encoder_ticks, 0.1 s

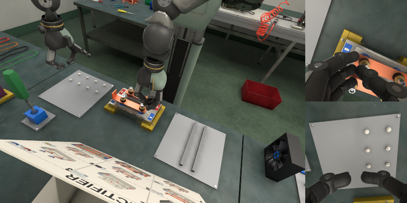R joints 116 44 -126 98 -70 15 -38, 554 -304 127, 1 0 -100, -100 1 -1, 13, tips 0 -16 129, 23 102 129, 0 14 130, -23 101 130. L joints 120 9 -133 97 -48 24 -72, 543 59 113, 1 -1 -100, 37 -93 1, 0, tips 0 8 145, 23 -5 146, 0 -6 147, -23 -4 146. Torso joints 726. Base. Camera 903 200 517, -66 -23 -72, -44 89 12
3363,2546,615,3158,1254,2220,1611,13,0,-16,129,23,102,129,0,14,130,-23,101,130,3408,2145,532,3151,1499,2318,1231,0,0,8,145,23,-5,146,0,-6,147,-23,-4,146,726,0,0,2048

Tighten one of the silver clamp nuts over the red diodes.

3362,2547,614,3157,1256,2219,1611,13,0,-16,128,23,102,130,0,14,130,-23,102,129,3409,2145,527,3150,1507,2323,912,0,0,5,143,23,-5,146,0,-3,146,-23,-5,146,727,0,0,2048
